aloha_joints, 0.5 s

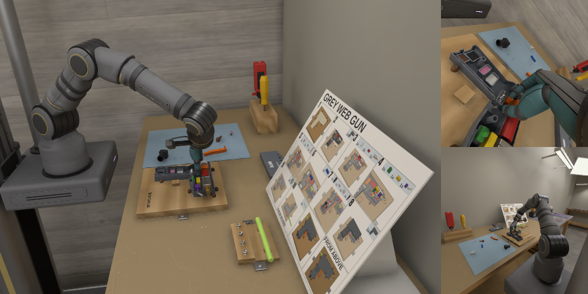R joints 37 40 8 81 26 81 -128, 453 -140 36, -2 0 -100, 0 100 0, 9, tips 12 24 104, 13 53 105, 6 38 53. Torso joints 526. Base. Camera 450 -1081 535, 7 90 -42, 99 -10 -6
[0.640, 0.697, 0.143, 1.412, 0.455, 1.412, -2.240, 0.11, 0.012, 0.024, 0.104, 0.013, 0.053, 0.105, 0.006, 0.038, 0.053, 0.526, 0.000, 0.000, 0.000]

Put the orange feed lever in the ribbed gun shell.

[0.643, 0.640, 0.149, 1.382, 0.455, 1.488, -2.197, 0.12, 0.013, 0.024, 0.104, 0.013, 0.055, 0.105, 0.006, 0.037, 0.057, 0.526, 0.000, 0.000, 0.000]
